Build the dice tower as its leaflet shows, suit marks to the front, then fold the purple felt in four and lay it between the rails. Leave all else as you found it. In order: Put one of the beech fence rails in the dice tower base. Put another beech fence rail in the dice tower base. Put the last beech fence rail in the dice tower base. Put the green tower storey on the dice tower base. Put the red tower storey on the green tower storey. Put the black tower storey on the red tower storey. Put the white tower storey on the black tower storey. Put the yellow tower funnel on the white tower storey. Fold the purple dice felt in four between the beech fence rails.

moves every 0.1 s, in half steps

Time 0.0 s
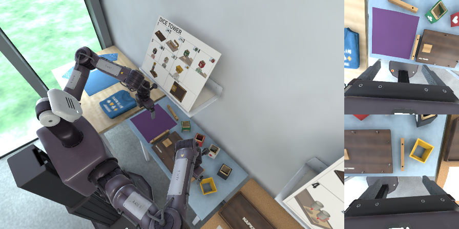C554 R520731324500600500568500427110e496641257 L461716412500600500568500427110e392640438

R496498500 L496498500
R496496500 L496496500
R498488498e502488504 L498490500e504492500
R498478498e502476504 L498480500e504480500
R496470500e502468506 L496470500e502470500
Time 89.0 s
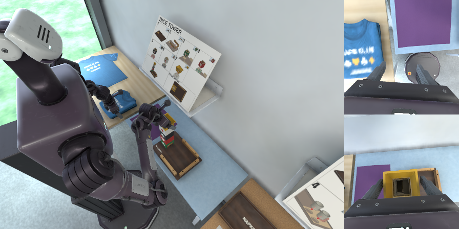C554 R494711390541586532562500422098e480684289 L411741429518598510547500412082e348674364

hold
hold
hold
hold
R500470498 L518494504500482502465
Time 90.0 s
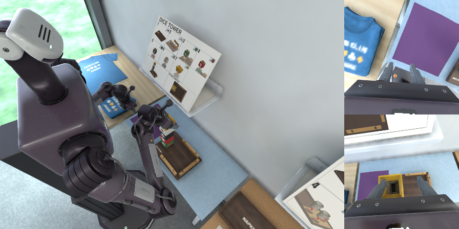C554 R500697380547579539560503420082e488679280 L432744435508599512585500448044e367687370

R534522407518506484500 L590524520494436504500
R530534409510506490500 L590526522494436502500
R522544416502508498500e412506398 L586526524494438500500
R517550420494508504500e392508412 L584524524494440500500
R513558420488508510500e381510434 L586524522494442500500
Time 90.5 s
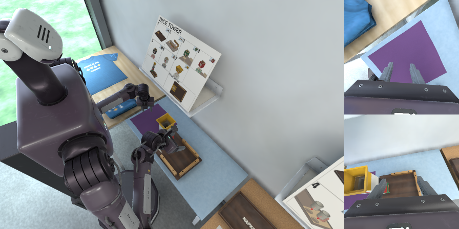C554 R507708356552576538555504417082e473676250 L457752442499600507600501506044e383693387

R510562418484510514500 L590526522494440498500
R506568414480510518500 L590526522494440496500
R504570414476510522500 L590526524494442496500
R500572414474510524500 L576530521496450496500
R498572416476508526500 L552532513498460494500
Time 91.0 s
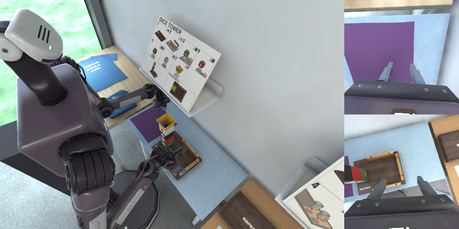C554 R509727333537591517548497412082e435682250 L480760448498600501583501555044e405691400

R495570422479506528500 L528524507500474496500
R489566430481504530500 L508508502500490498500
R487558440485500530500
R483552452489500532500
R481546466491500530500
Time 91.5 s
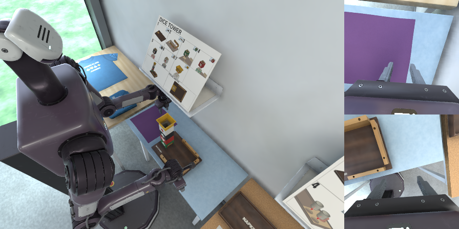C554 R505744317509600503547498412082e419687273 L483762448499600500579500562044e408690401

R486536478494500522500
R492520486496500514500
R496506494
L498498498
hold
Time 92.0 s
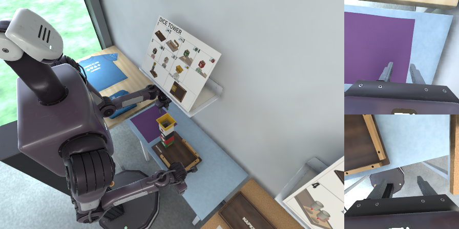C554 R504748314500600500548500412082e420688279 L483762448500600500579500562044e408690401

hold
hold
L500520500500500498500
L502540500
L502546500
L502542500
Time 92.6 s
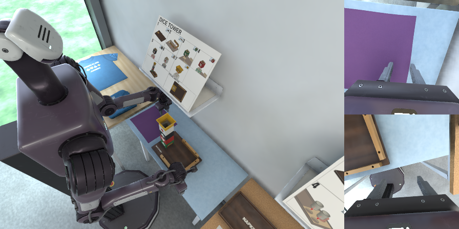C554 R504748314500600500548500412082e421689279 L483769449500600500579500562044e409689403

L498532500
L498520500500500498489
hold
L496506496500500500490
L496506496
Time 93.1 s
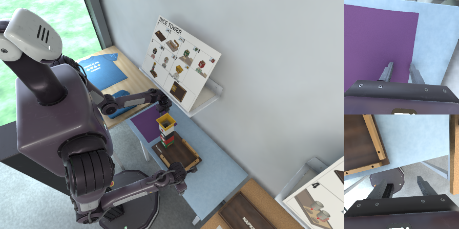C554 R504748314500600500548500412082e421688279 L483774449500600500579500562036e411689404

L496506496500500500490
L496506496500500498490
L496506496500500498490
L496506496500500500490
L496506496500500500490
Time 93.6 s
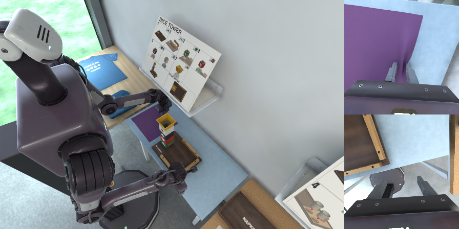C554 R504748314500600500548500412082e421689279 L483774449500600500579500562024e411689404

L498506498500500500490
L498506498500500500490
L496506498500500500490
hold
hold
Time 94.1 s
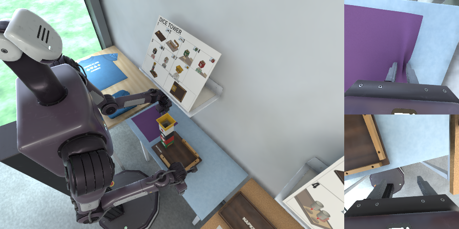C554 R504748314500600500548500412082e421689279 L483774449500600500579500562017e411689404

L496506498500500498492
L496506498500500498493
L496506496500500500493
L496506498500500500493
hold
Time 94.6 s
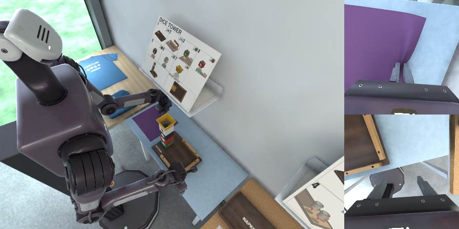C554 R504748314500600500548500412082e421689279 L483774449501600500579499562005e410689404

hold
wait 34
L496504496
L494490496
L492478494
L494480496500500500495
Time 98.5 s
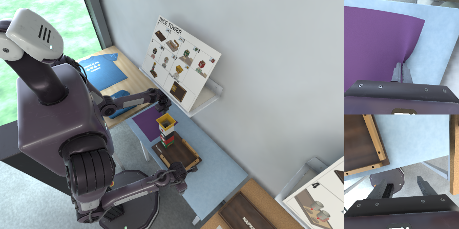C554 R504748315500600500548500412082e421689279 L482771448501600500579500562004e409690402

L496490496
hold
hold
hold
hold
hold
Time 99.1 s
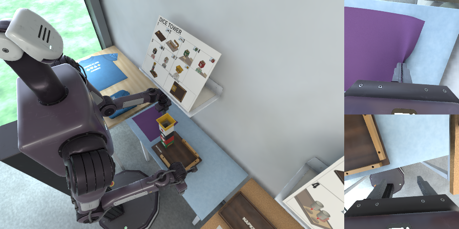C554 R504748314500600500548500412082e421689279 L482771448501600500579500562002e409690402

hold
hold
L496498498
hold
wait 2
L490474490508500492500e466510489
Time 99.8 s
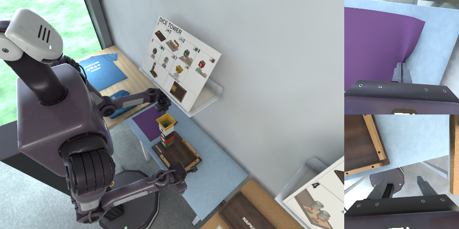C554 R504748314500600500548500412082e421688279 L482770448501600500579499562002e408690402

L476448480514500484500e425518467
L451442465518500478500
L433448451522500474500
L425466443523500472500
L425484441523500470500
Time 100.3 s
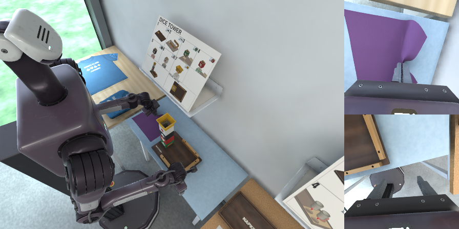C554 R504748314500600500548500412082e420689279 L466758436524595520575469559002e376692390

L431506443521502470500
L437524447519502472500e388446512
L447538459518500478500e428460507
L459544471514500484500e462478495
L472546479510500488500e484490490
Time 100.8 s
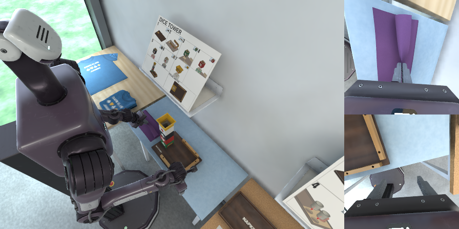C554 R504748314500600500548500412082e421689279 L452766425543584533567446551002e350681390

L478540482506500492522
L486524488504500496500
hold
hold
hold
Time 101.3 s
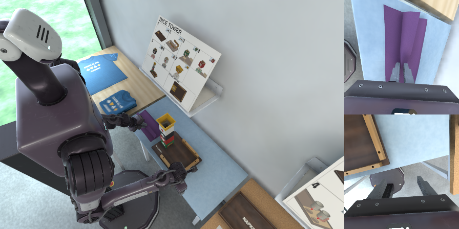C554 R504748314500600500548500412082e421689279 L450771423545582536565442550017e350680389

hold
hold
hold
L496498498
L490486492496500504500
L482468486494500506500
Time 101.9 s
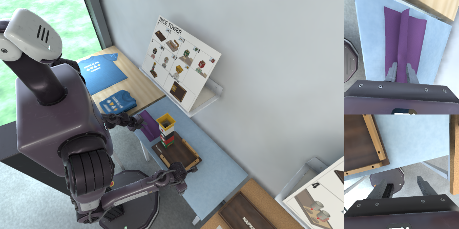C554 R504748314500600500548500412082e421689279 L449768422544583534566445551024e349679389

L478454482492500508500
L474450478490500512500
L476456480492500510500
L482466486494500508500
L490482492
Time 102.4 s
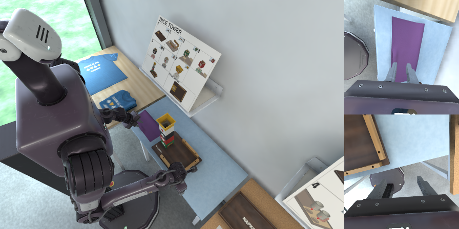C554 R504748314500600500548500412082e421689279 L443757418536589528570454554024e342674387

hold
hold
hold
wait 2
B502497503
B510488512
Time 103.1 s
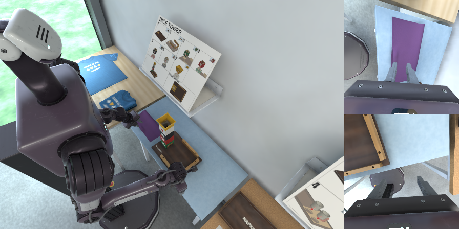C554 R505748315500600500548500412082e422689279 L443757418536589528570454555024e342674387

B520475524
B529465534
B533461539
B533461539
B528467534
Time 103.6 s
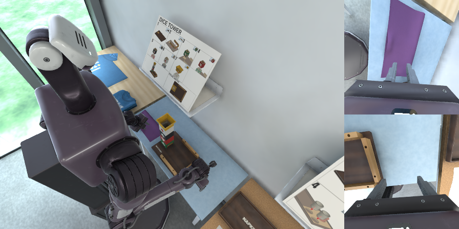C554 R531749319499600501559501420082e450689274 L456757413532589533562454564024e357674371

B519477524
B509490511
hold
hold
hold
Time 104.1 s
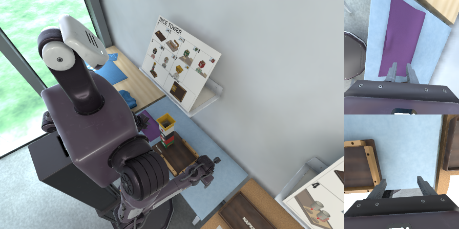C554 R534748322500600500562500422082e459688272 L457757413531589534560454566024e362673366

hold
hold
hold
hold
hold
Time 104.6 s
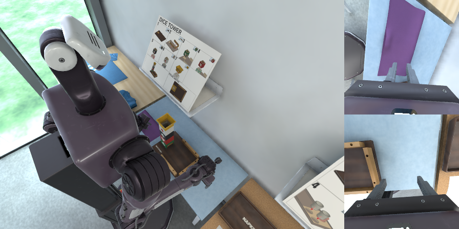C554 R536748322500600500562500422082e459689273 L458757413531589534560454566024e363674366

R504486488 L494494500504512510540
R516478474 L494488504510522522540
R527484461 L496488508519522532540
R535494451 L494490510525520538540
R531506455 L490490514523524540540
